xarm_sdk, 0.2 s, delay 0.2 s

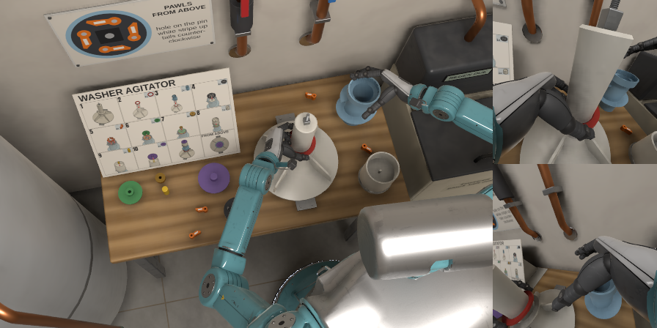R 489 -272 254, 28 77 -57, 94 -35 0, 96, tips 15 -12 123, 21 106 124, 4 106 125. L 487 -87 163, -21 -75 -63, -97 24 4, 55, tips 15 2 124, 15 -92 126, 6 -45 63. Base. Camera 109 316 1541, 27 -17 -95, -52 -86 0
right.set_servo_cartesian([489.4, -271.8, 253.8, -179.8, -55.1, 69.6])
right.set_gripper_position(850)
right.move_thumb(15.1, -12.0, 123.1)
right.move_index(21.2, 105.6, 124.2)
right.move_middle(4.1, 106.3, 125.3)
left.set_servo_cartesian([486.9, -87.1, 162.5, 176.7, -50.6, -101.3])
left.set_gripper_position(487)
left.move_thumb(14.9, 1.7, 124.5)
left.move_index(15.4, -91.8, 125.5)
left.move_middle(6.3, -44.9, 62.8)
base.move(0.0, 0.0, 0.0)

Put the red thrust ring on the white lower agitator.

right.set_servo_cartesian([489.0, -271.8, 254.1, -179.8, -55.1, 69.7])
right.move_thumb(15.0, -12.0, 123.1)
right.move_middle(4.0, 106.3, 125.3)
left.set_servo_cartesian([487.2, -87.3, 141.1, 176.8, -50.6, -101.2])
left.set_gripper_position(354)
left.move_thumb(14.6, -5.1, 125.0)
left.move_index(15.1, -85.5, 126.6)
left.move_middle(6.3, -44.9, 62.7)
base.move(0.0, 0.1, 0.0)
